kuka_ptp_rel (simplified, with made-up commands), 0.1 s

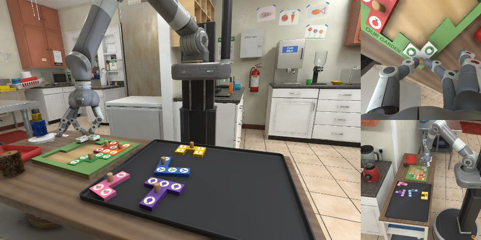R joints 28 50 -24 106 29 34 -24, 420 -403 64, 2 -5 -100, 48 -88 5, 8, tips 0 -15 175, 30 98 175, 0 16 177, -30 103 174. Torso joints 902. Base. Camera 1046 170 292, -94 -24 -25, -24 97 -3

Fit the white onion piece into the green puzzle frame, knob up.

PTP_REL {A1 0.03, A2 -0.26, A3 0.27, A4 0.48, A5 0.41, A6 -1.03, A7 -0.36}
GRIP(0.0)
